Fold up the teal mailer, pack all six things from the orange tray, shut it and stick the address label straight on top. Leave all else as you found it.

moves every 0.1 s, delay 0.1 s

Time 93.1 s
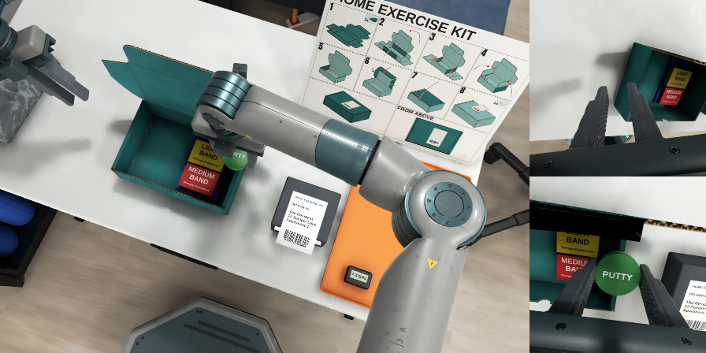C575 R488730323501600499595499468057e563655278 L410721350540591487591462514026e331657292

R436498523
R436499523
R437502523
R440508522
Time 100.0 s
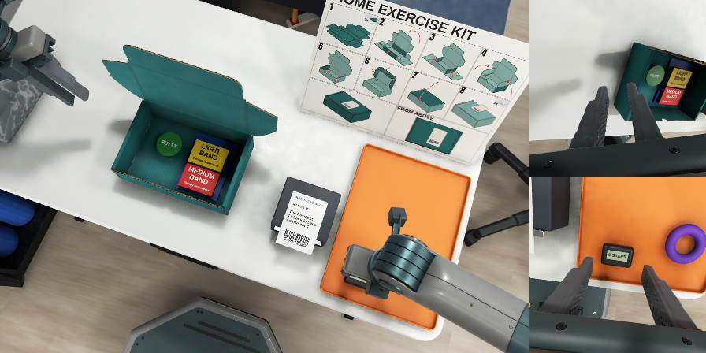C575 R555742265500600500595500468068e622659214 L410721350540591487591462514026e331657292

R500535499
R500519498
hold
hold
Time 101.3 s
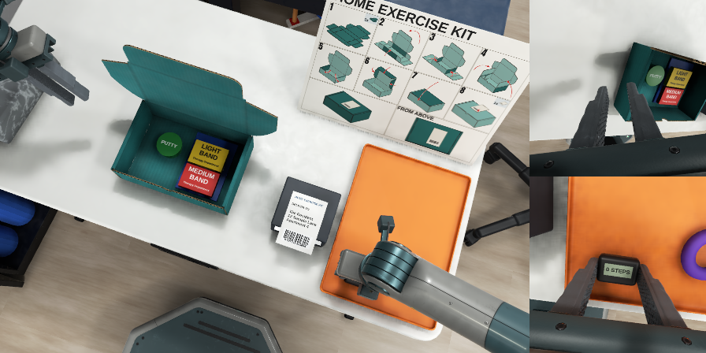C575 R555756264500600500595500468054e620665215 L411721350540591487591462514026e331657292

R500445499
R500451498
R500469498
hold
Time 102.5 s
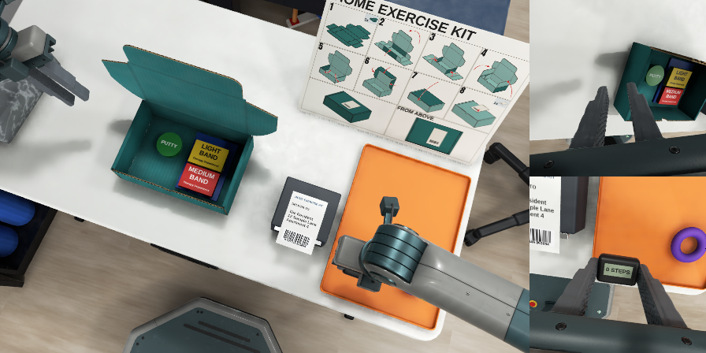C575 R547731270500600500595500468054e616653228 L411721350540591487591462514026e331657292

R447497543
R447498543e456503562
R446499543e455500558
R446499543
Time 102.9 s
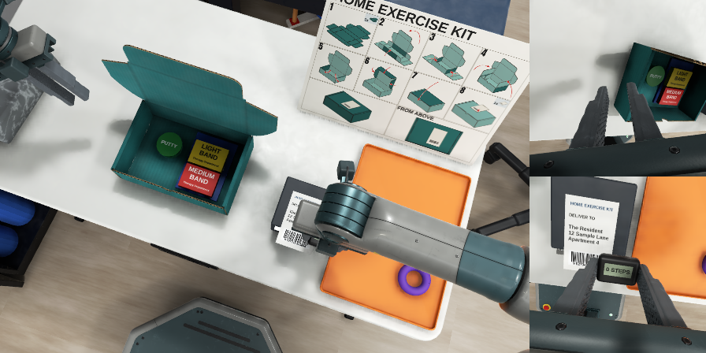C575 R529730284501600499595499468054e602654249 L411721350540591487591462514026e331657292

R445499542
R444499540
R442499537
R440499534
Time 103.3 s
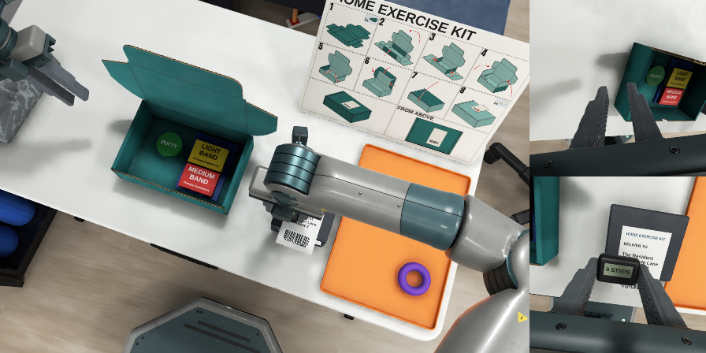C575 R511730298501600499595499468054e585654265 L410721350540591487591462514026e331657292

R438499531
R437498528
R436498525
R435499523
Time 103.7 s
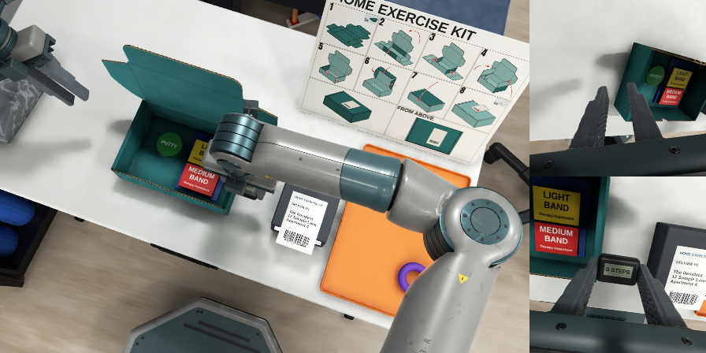C575 R493730307501600499595499468054e571655274 L410721350540591487591462514026e331657292

R435499522
R435499521
R435499521
R435501521
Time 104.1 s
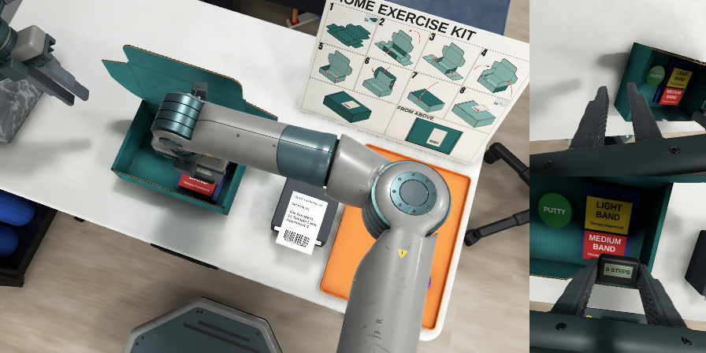C575 R472730315501600499595499468054e550656282 L410721350540591487591462514026e331657292

R437507521
R449523517
R463541512
R480556506
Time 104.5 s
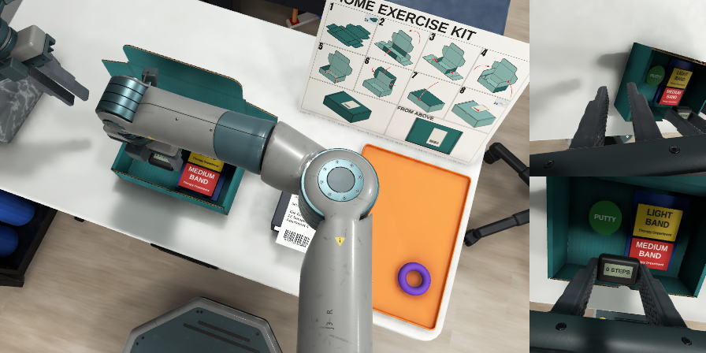C575 R451732321501600499595499468054e528658286 L410721350540591487591462514026e331657292

R492562503
R499554500
R501540499
R501523499
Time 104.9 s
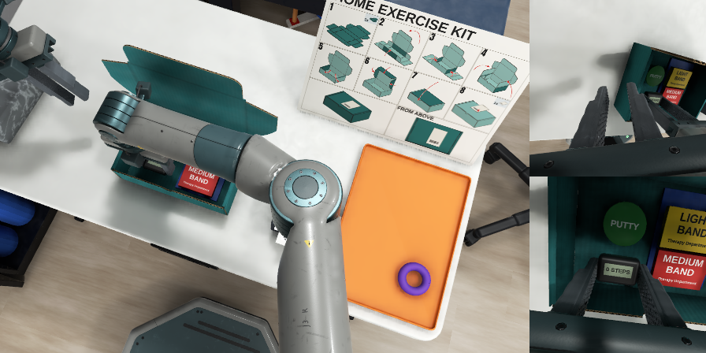C575 R446751323500600499595499468054e520668284 L411721350540591487591462514026e331657292

hold
hold
hold
hold
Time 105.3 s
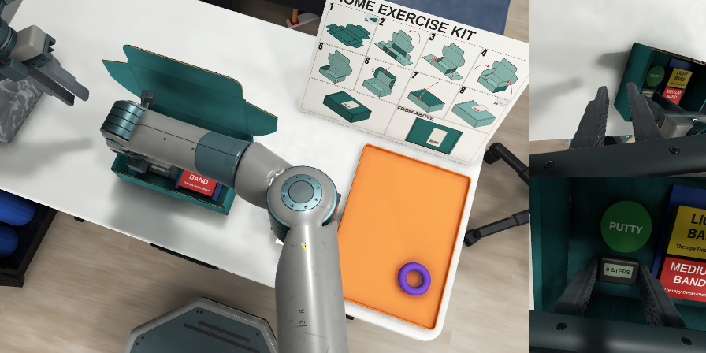C575 R446757323500600500595500468054e520672284 L410721350540591487591462514026e331657292

hold
hold
R500499498500500500511
hold
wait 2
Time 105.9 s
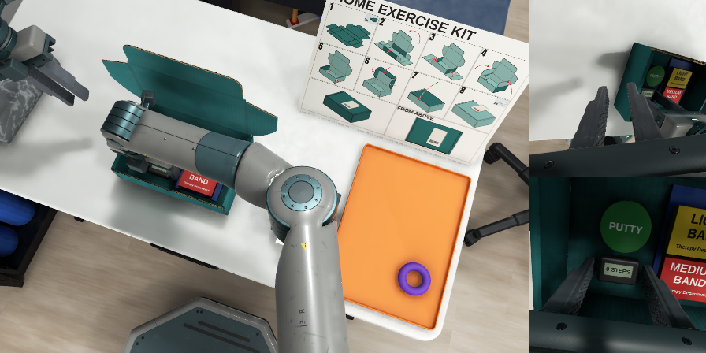C575 R446757323500600500595500468065e520672283 L410721350540591487591462514026e331657292

R501487499
R501465499
R502445499
R506434497
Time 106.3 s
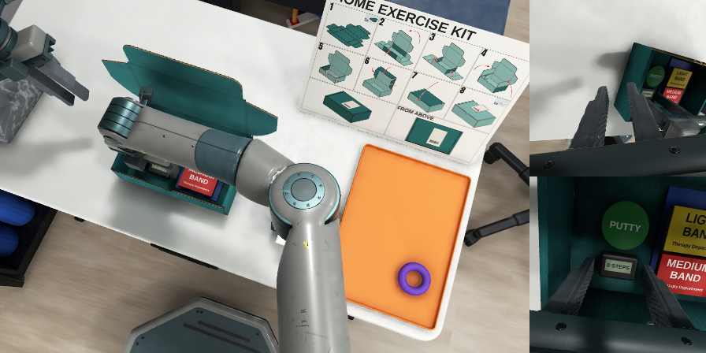C575 R446751323500600500595500468065e520670284 L410721350540591487591462514026e331657292

R518441492500500500518
R537458486
R552476481
R563489478
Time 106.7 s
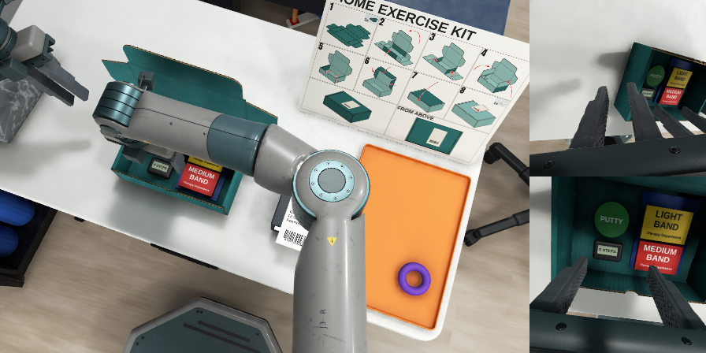C575 R453734321500600501595500468083e528658286 L410721350540591487591462514026e331657292

R566495476
R567498475
R568499474
R568500474
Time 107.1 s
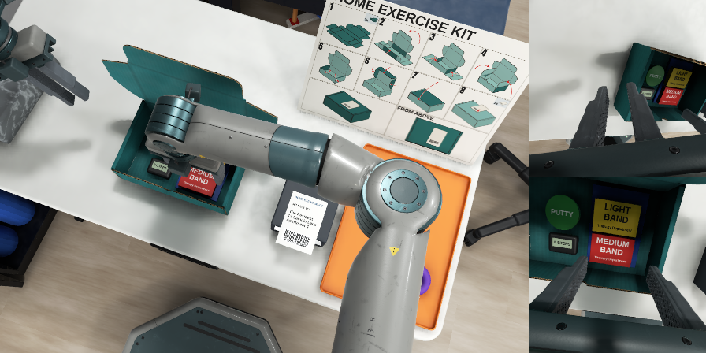C575 R474732314500600501595500468083e550656282 L411721350540591487591462514026e331657292

R568500474
R568500474
R568500473
R567500472
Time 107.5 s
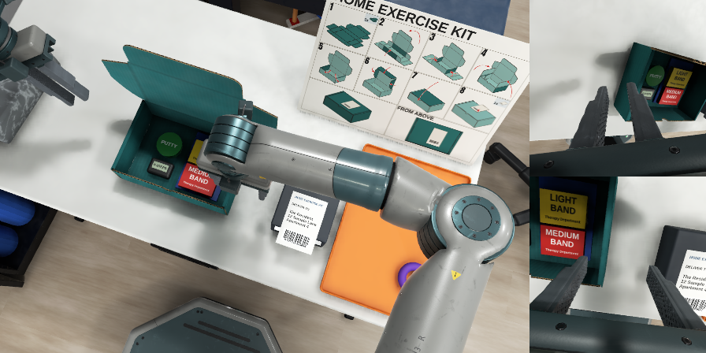C575 R499732305500600501595501469083e576655271 L410721350540591487591462514026e331657292

R566500470
R565500469
R565500468
R564500467
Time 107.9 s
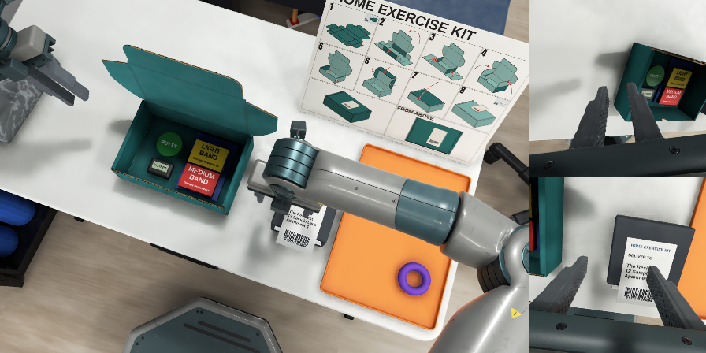C575 R518732298500600501595500469083e591655260 L410721350540591487591462514026e331657292

R564500467
R564500466
R564499466e540495441
R563499466e537493439
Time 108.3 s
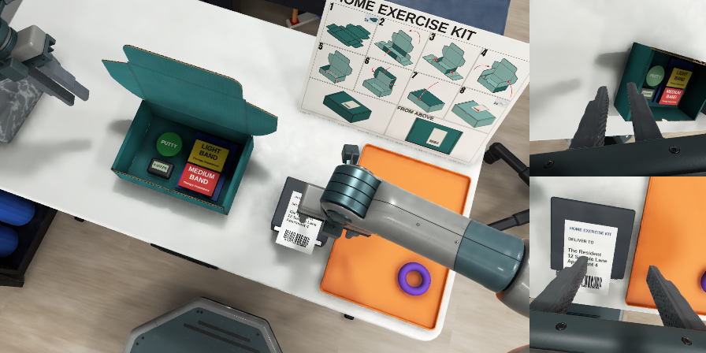C575 R539732287500600501595500468083e607655243 L410721350540591487591462514026e331657292

R563499467e533492438
R563500467
R564500467
R564500467
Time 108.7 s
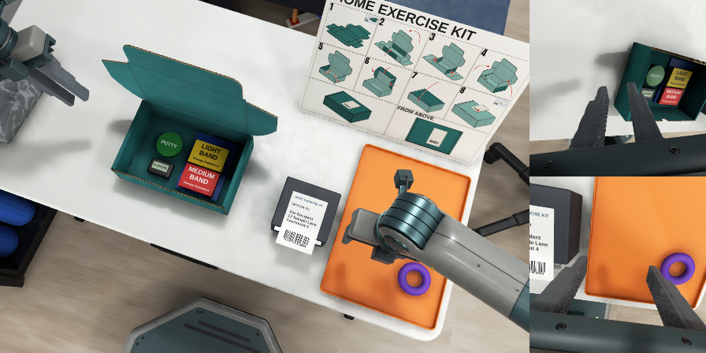C575 R559732277500600501595500469083e619652222 L410721350540591487591462514026e331657292

R563499466
R563499466
R552499472e509496448
R533500482e505494469
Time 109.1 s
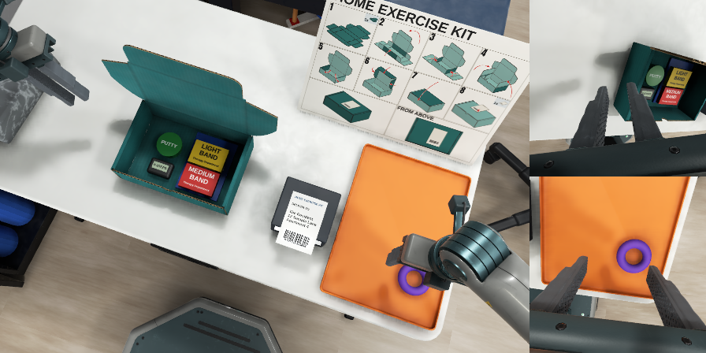C575 R580732267500600500595500469083e626651199 L411721350540591487591462514026e331657292

Re502495488
R505500497
hold
hold
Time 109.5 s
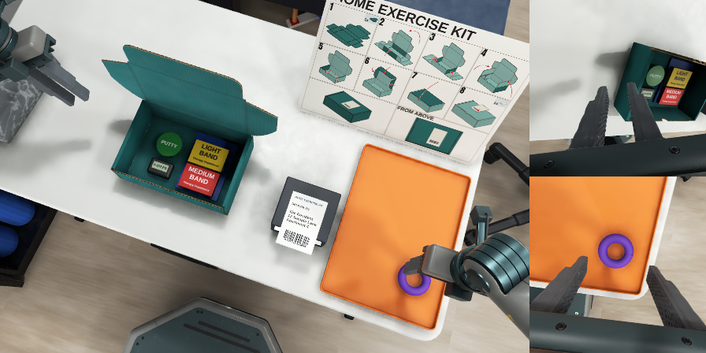C575 R586732264500600500595500469083e628650191 L411721350540591487591462514026e331657292

R499519499
R497540499
R496557499
R497560499
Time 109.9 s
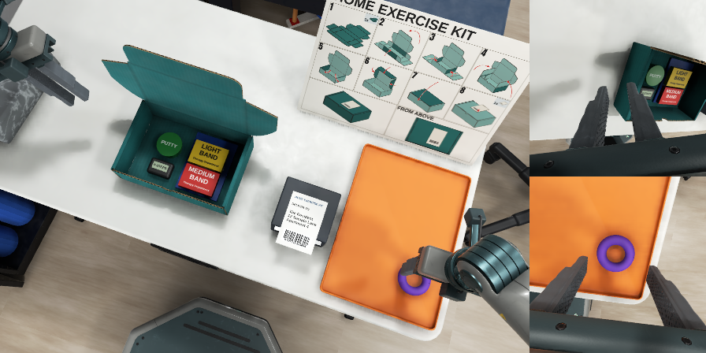C575 R586740264500600500595500468083e627652192 L411721350540591487591462514026e331657292

R498549499
R499534499
R499518499
hold
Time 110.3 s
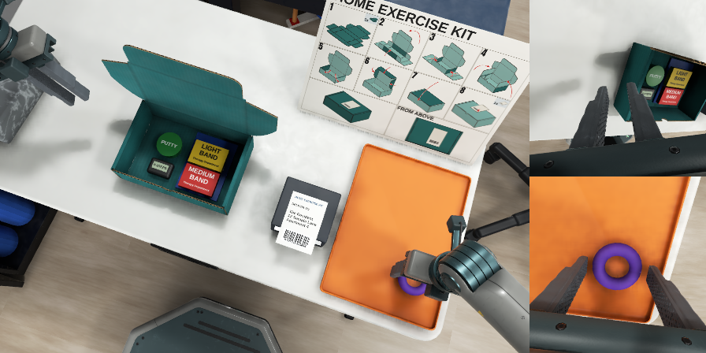C575 R585755264500600500595500468083e626659195 L411721350540591487591462514026e331657292

R500503499
hold
hold
R500499499500500500469
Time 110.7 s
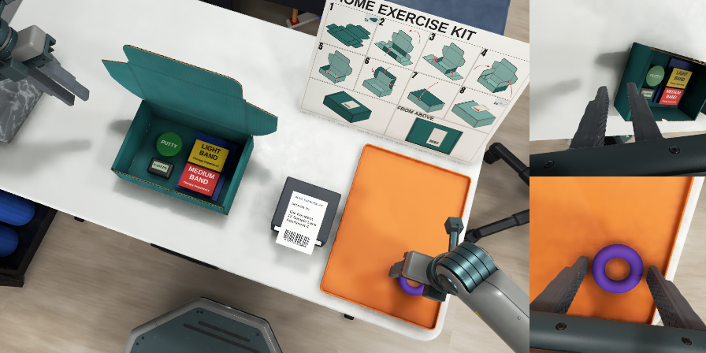C575 R585757264500600500595500468083e626660196 L411721350540591487591462514026e331657292

hold
hold
hold
R500496499
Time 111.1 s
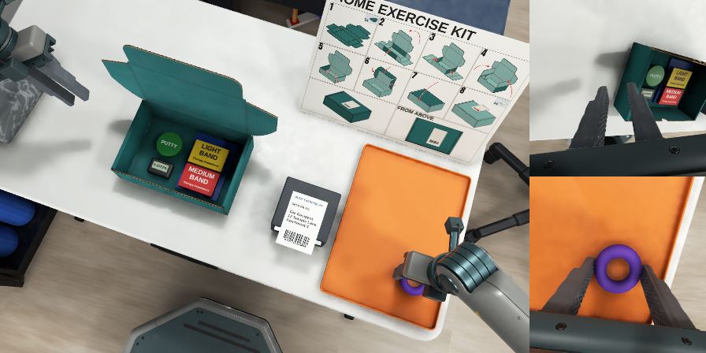C575 R585757264500600500595500468065e626660195 L411721350540591487591462514026e331657292

R500480499
R500462499
R500448500
R500445500e502478495
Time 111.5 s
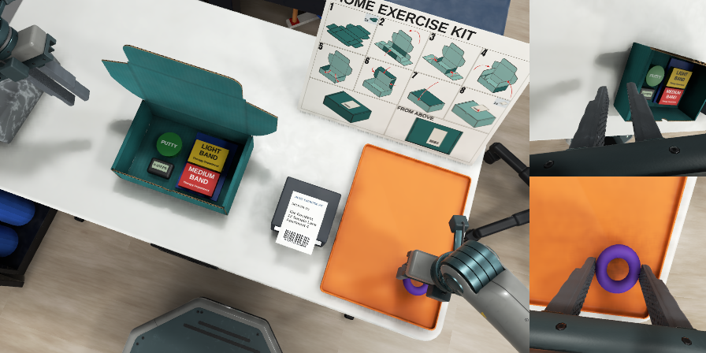C575 R585750264500600500595500468061e627658194 L411721350540591487591462514026e331657292

R500459499
hold
R499491499
hold
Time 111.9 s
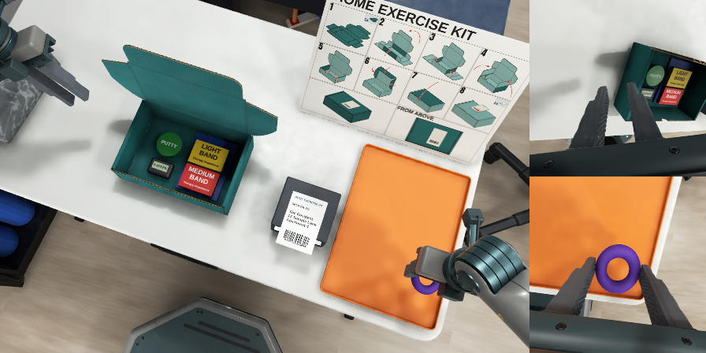C575 R585737264500600500595500468061e627652192 L411721350540591487591462514026e331657292

hold
hold
R487485505 L501496501496496499516
R473473513 L502492503492493498500
